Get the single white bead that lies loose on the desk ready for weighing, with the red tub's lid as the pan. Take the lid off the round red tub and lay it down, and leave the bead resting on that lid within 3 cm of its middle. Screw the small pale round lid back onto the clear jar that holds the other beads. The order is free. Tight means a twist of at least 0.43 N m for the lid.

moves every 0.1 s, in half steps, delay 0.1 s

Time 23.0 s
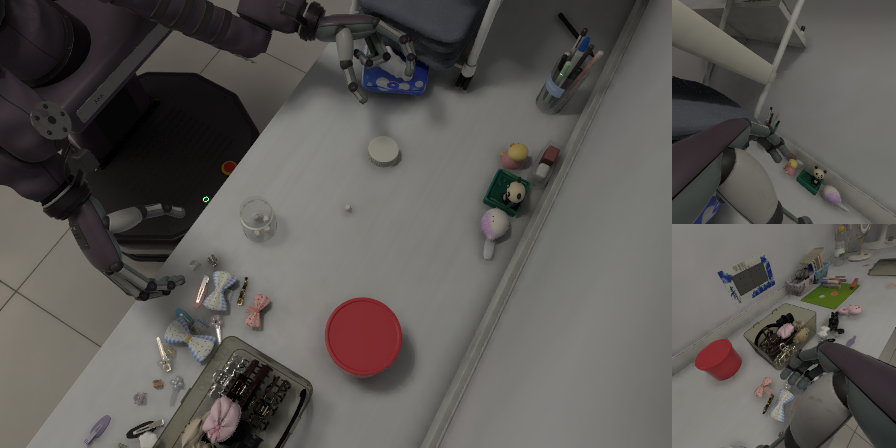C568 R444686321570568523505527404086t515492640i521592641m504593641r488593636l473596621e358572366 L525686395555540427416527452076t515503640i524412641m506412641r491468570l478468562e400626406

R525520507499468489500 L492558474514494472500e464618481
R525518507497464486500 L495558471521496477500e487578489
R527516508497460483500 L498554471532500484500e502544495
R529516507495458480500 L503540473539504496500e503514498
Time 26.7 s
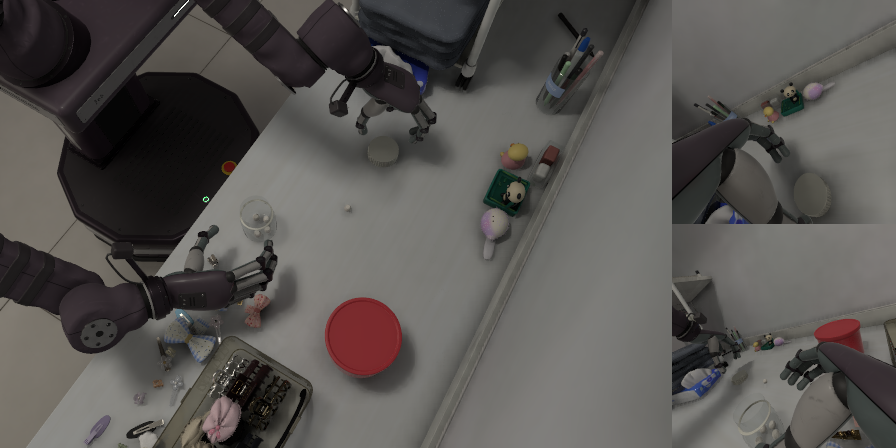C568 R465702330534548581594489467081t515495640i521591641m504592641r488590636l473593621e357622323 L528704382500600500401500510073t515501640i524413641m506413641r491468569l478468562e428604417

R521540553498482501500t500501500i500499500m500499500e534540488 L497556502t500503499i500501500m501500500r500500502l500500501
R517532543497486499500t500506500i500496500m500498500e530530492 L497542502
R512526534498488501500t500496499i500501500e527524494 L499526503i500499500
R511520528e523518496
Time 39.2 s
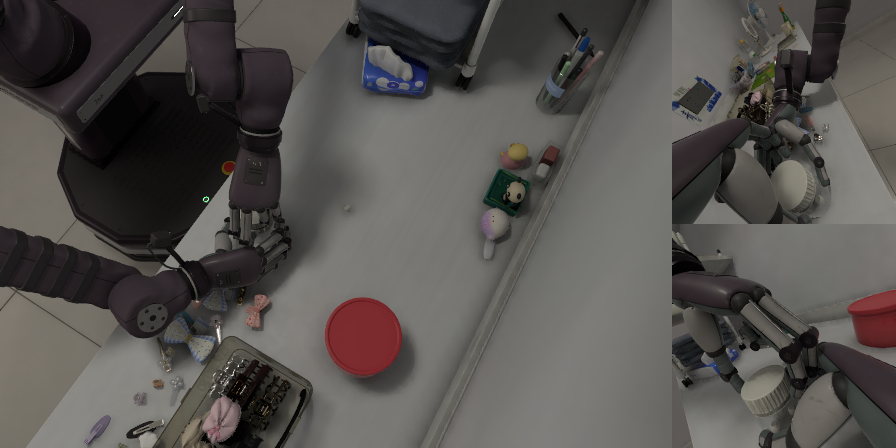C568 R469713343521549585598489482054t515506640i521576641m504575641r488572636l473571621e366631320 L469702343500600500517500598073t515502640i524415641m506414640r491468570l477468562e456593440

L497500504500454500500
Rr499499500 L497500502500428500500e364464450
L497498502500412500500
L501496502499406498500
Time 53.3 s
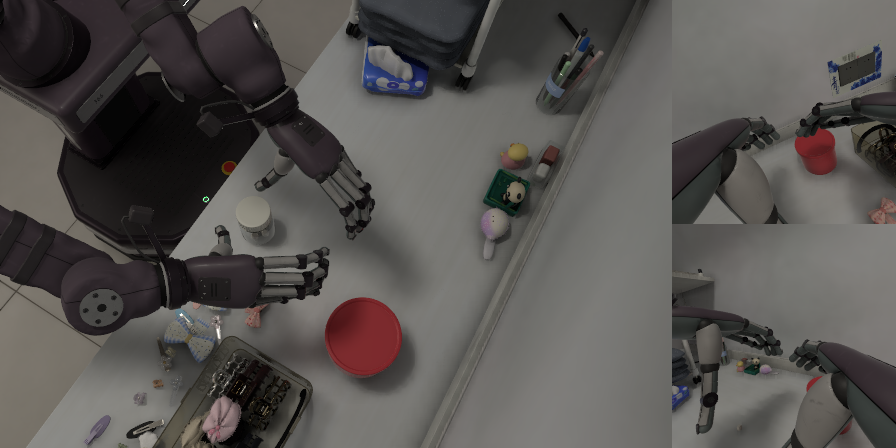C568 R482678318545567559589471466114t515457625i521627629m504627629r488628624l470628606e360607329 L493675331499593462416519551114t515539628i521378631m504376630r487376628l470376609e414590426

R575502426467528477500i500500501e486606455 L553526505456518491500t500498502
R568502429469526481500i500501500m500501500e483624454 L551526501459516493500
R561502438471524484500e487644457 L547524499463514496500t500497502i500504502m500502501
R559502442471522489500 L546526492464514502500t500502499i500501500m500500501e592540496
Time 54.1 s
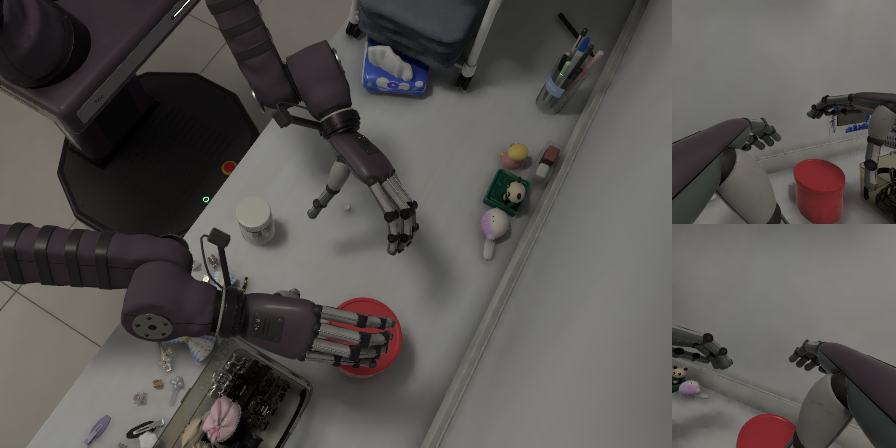C568 R507680294563575518575447459114t515458626i521627629m504627629r488628624l470628606e361647318 L511685325490567427424542549114t515538630i521379633m504378633r487377628l471377610e444599426

R531502485484514541500 L544540457483498544500
R520500495489512545500 L539538455490496547500
R514500501490510547500 L535536455493494548500
R514500504492508546500 L534536454493494550500
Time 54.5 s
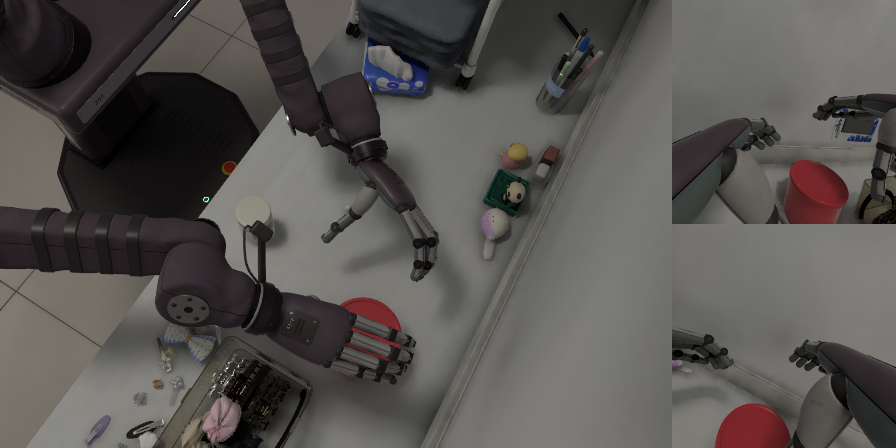C568 R511683290541591506583465457114t515458626i521627629m504627629r488628624l470628606e375637320 L518692316473554420414523545114t515537630i521378633m504378633r487377628l471377610e462615427

R515502506492508546500 L532536455493494550500
R516502505493508548500e589468532 L531534462494494542500
R516504505493508548500e599482536 L523522476495494528500
R513504507494506542500
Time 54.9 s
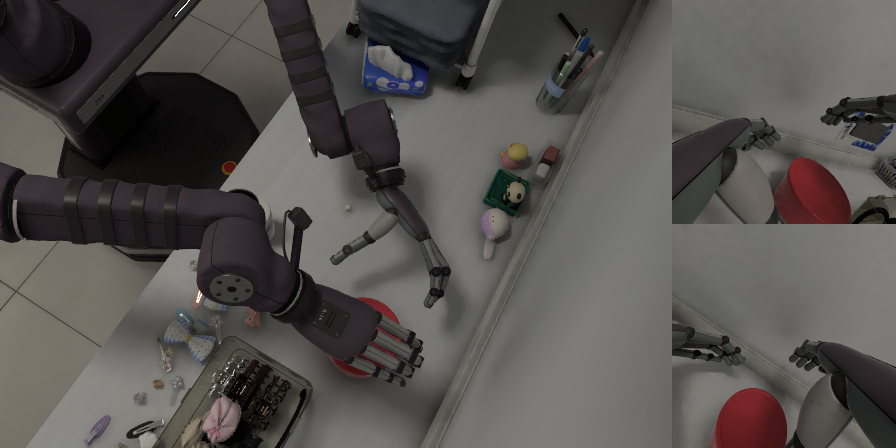C568 R512684290519598501587484454114t515458626i521627629m504627629r488628624l470628606e385631323 L522697309463544418410503542114t515537630i521378633m504378633r487377628l471377610e470626429

R508502507496504530500
L501498502501498502500
L499498503
hold
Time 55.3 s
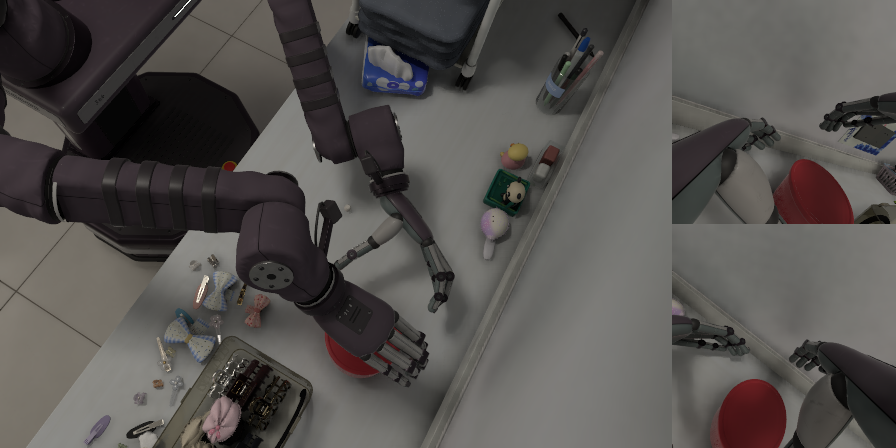C568 R513685290503600499588497452114t515458626i521627629m504627629r488628624l470628606e397629328 L523698308463542417409500541114t515537630i521378633m504378633r487377628l471377610e471630429

hold
R498528508497500499500 L484522479t500496502i500505503m500506503r500505503l501505504
R496556514 L470544455t500495503e474562457
R494572515 L459558440i500504503m500505503r500505503l501505504
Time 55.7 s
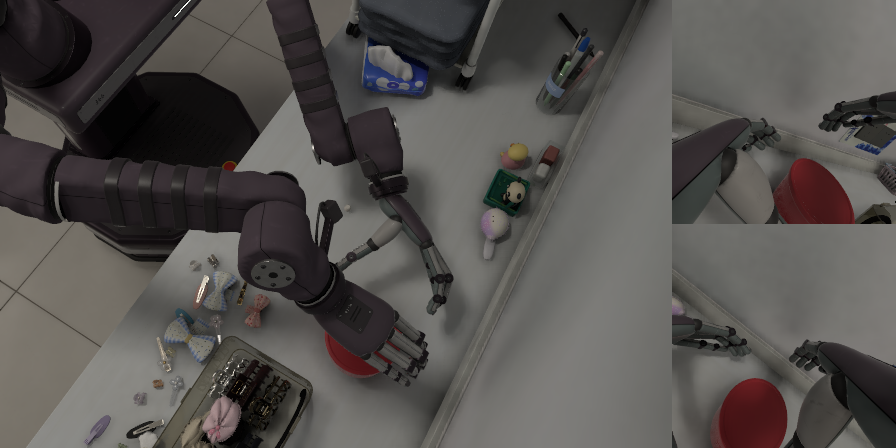C568 R513687290502600498588497452114t515458626i521627629m504627629r488628624l470628606e397629328 L522699306463542417409500541114t515535631i521380634m504381635r487379629l471379612e471630428

R494566510 L462554441i500503503m500503502r500504503l500503502
R498552508e503530494 L471542452499500498500t500499501i500502502l500502501
R499542507e503526496 L476532461t500499501
R500534504e505526497 L482522469t500501499i500502500
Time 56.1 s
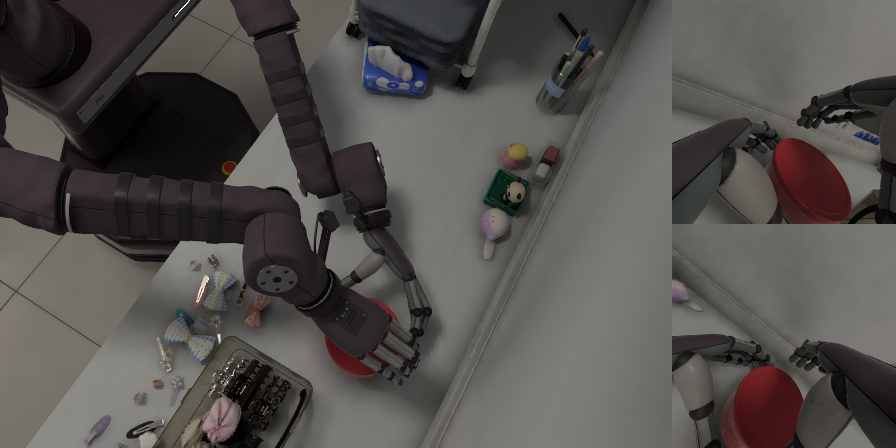C568 R512698292502600498588497452114t515458626i521627629m504627629r488628624l470628606e396633326 L516709296462542418409500542114t515532634i521384638m504385637r487384633l471384615e466643421

R499528503 L485518474t500494502i500504501m500502500
R497518502 Lt500499500i499500500m500499500
R497510502 L494504494i500499500m500499500
L498498501m500499500
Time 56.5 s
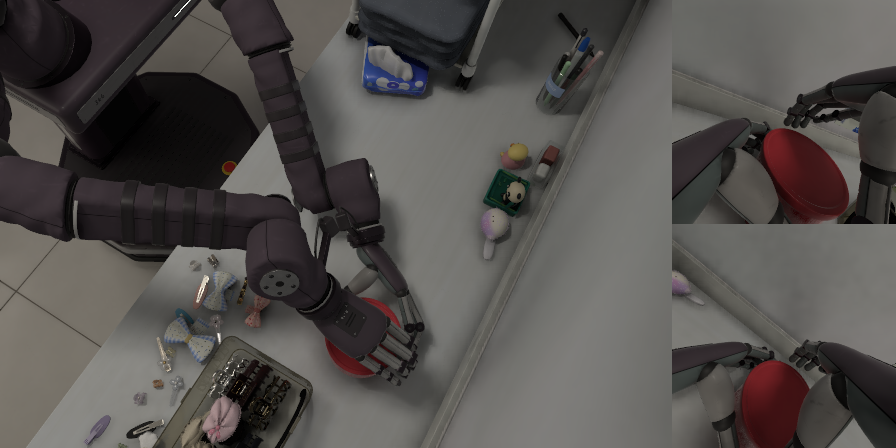C568 R512703292503600498588497452114t515458626i521627629m504627629r488628624l470628606e396636326 L514712292463542417409500542114t515529635i521386638m504385637r487384633l471384615e463651418

hold
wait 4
L498496505
hold
hold
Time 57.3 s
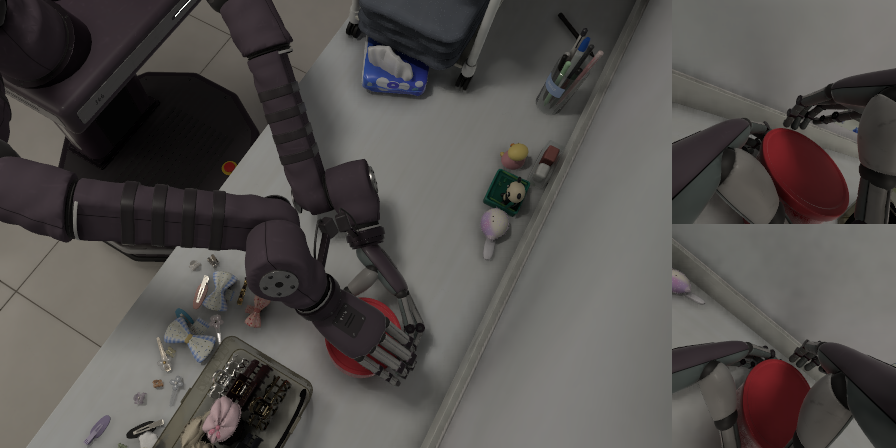C568 R512704292503600498588497452114t515458626i521627629m504627629r488628624l470628606e396637326 L514712292463542417409500541114t515530634i521385638m504385637r487384633l471384615e463652418

hold
Rt500504504i500495504m500494504r500495504l501494505 Lt500496503i500505503m500505503r500505503l501504503
hold
Ri500494504r500495504l501494505 Lt500495503i500506503m500505503r500506502l501505503
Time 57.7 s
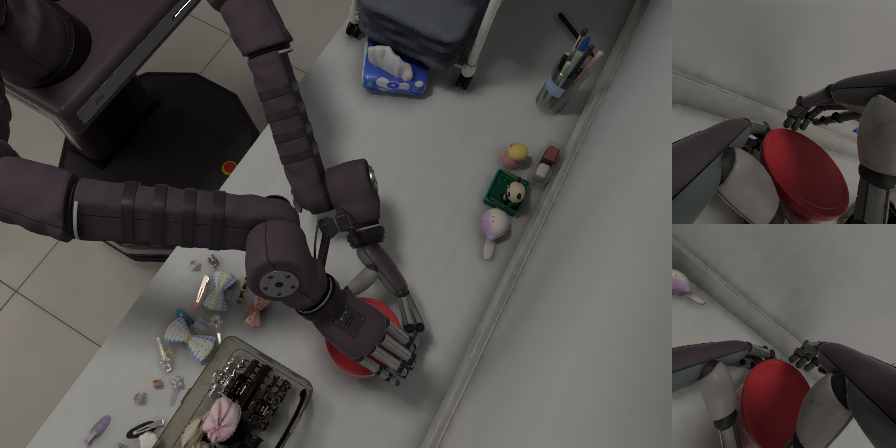C568 R512704292503600498588497452114t515460628i521625631m504624631r488625626l470625609e396637326 L514712292463542417409501541114t515528635i521387639m504387639r487387635l472385616e463652418

Rt500502502i500494504m500495504r500495504l501495504 Lt500494503i500506501m500505501r500506500l501506503
Rt500502501i500494503m500495503r500495503l501495504 Li500505500m500505500r500505500
Rt500502501i500495503m500495503r500495503l501493504 Lt500499500i500500499m500505500r500506500l500501501
Rt500504502i500500499r500495503l501490506 Lt500491503i500501500m500501500l500503501
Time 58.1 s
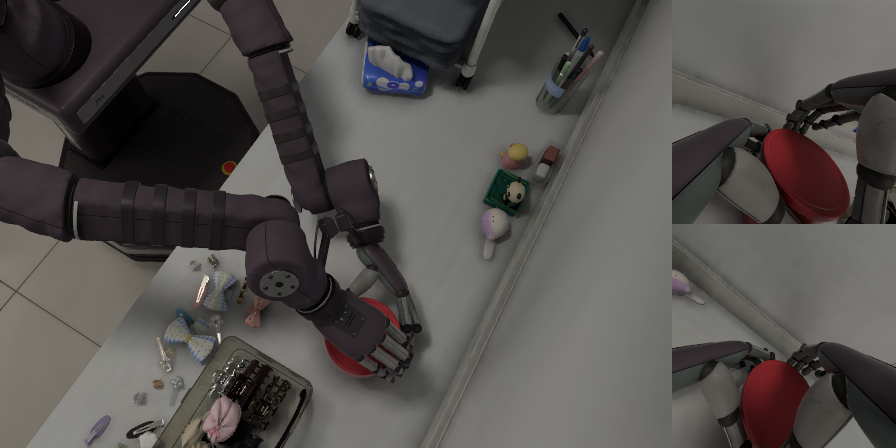C568 R512703292503600498588497452114t515463631i521619635m504618636r488619631l471617614e396637326 L514712292463542417409500541114t515526637i521393641m504392640r487394636l472392619e463652418

Rt500504503i500501499m501500500r500495503l501492505 Lt500479507i500507502m500503501r500502500
Rt500504502m500500499r500495503l500495502 Lt500468509i499514503m500506501r500504501
Rt500503502m500499500r500498501l500495501 Lt500467508i499517503m500509501r500505501
Rt500503501r500499500l500494500 Lt500471506i499519502m500511500r500507501
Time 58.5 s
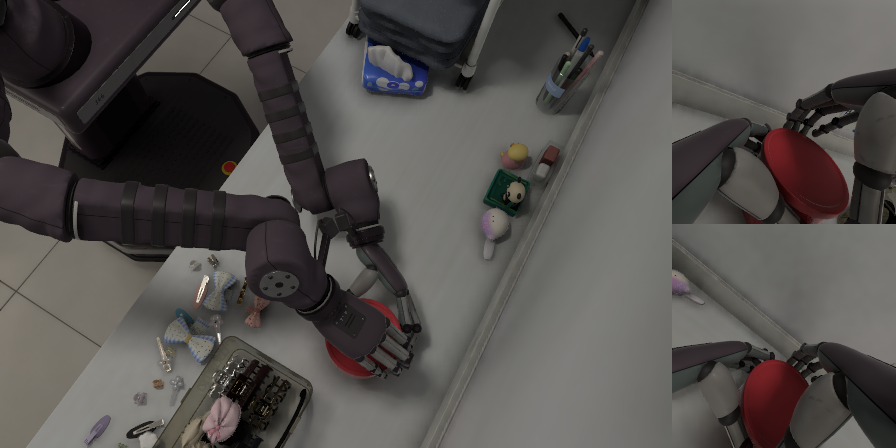C568 R512703292503600498588497452114t515468633i521620634m504620635r488615634l472606621e396637326 L514712292463542417409501541114t515520639i521392641m504391641r487394636l472395620e463652418

Rt500504502l500495500 Lt500474505
Rt500506503r500499500l500496500 Lm500511500
Rt500504502m500499500l500495500
Rt500503502l500495500
